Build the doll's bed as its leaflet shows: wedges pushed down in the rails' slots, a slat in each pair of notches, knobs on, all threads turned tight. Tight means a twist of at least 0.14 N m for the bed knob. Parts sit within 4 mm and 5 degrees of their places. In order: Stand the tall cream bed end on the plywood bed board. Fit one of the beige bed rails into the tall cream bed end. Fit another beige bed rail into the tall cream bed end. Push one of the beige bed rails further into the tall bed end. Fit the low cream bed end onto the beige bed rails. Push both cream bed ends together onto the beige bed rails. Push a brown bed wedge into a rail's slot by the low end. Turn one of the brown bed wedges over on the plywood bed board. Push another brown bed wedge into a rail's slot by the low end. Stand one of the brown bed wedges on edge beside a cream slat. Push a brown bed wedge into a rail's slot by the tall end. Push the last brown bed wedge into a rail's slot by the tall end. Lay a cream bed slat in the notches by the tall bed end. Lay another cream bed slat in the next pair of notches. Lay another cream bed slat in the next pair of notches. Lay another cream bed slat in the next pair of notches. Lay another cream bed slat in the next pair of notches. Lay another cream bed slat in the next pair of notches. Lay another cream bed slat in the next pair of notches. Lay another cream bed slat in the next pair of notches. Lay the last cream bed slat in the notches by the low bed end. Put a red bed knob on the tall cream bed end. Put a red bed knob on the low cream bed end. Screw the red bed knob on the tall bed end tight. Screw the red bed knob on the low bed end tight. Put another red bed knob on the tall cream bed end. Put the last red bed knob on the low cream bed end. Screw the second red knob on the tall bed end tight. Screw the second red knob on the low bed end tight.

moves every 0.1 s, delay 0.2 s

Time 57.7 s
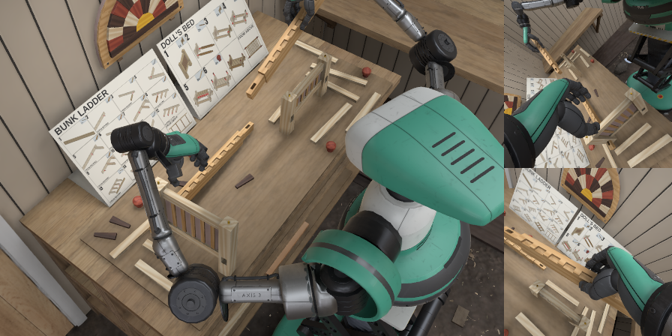C555 R533730540495599487408500539018t517531624i521565625m503562626r488559621l473559609e622722501 L464727406496600496428495431055t515488624i521418625m504418625r488418621l473416610e473731337

R500479499e495483499 L500480500e504482505
R500481500e496484499 L499481500e504481504
R499484500e497485498 L500485500e504482501
R500490500e496492499 L500491500499500499500e502487499
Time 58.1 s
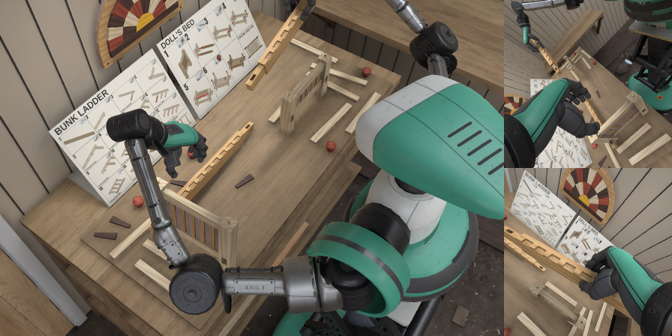C555 R533721540494599487408500539018t517531624i521565625m503562626r488559621l473559609e620715500 L464718406496600496428495431055t515488624i521418625m504418625r488418621l473416610e475723338

R500496500500500499500e496501499
hold
hold
hold
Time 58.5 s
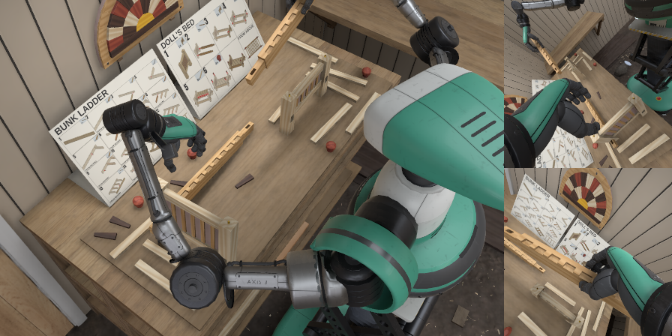C555 R533717541495599487408501539018t517531624i521565625m503562626r488559621l473559609e619712500 L464714406497600495428495431055t515488624i521418625m504418625r488418621l473416610e476717339

hold
R499497487501493498500 L501512499500499501500e500502489
R497498475502485495500 L501528499e501504477
R494498464503479493500 L500541499499498501500e502504471
